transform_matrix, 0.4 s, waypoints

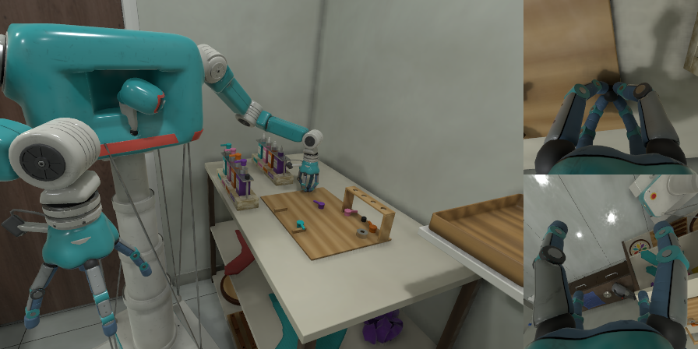R 485 -202 215, 0 0 -100, 0 100 0, 126, tips 0 -73 123, 72 0 123, 0 72 123, -72 0 123. L 195 636 23, 0 0 -100, -96 -27 0, 14, tips 0 14 124, 13 0 124, 0 -13 124, -14 0 123. Base. Camera 867 -232 542, -68 62 -40, 66 75 4
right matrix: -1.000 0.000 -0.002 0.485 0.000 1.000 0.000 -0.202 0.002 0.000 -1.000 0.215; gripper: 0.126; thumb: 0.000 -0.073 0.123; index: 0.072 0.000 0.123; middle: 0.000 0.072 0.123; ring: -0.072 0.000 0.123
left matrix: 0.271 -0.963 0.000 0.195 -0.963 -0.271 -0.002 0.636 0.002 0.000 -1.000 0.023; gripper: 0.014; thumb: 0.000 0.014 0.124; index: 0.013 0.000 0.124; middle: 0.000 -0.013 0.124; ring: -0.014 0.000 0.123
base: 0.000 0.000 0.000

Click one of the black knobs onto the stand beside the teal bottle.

right matrix: -1.000 0.000 -0.001 0.485 0.000 1.000 0.000 -0.202 0.001 0.000 -1.000 0.215
left matrix: 0.279 -0.960 0.004 0.189 -0.960 -0.279 0.006 0.637 -0.005 -0.005 -1.000 0.047; gripper: 0.000; thumb: 0.000 0.002 0.118; index: -0.003 0.000 0.115; middle: 0.000 0.004 0.115; ring: 0.000 0.000 0.116
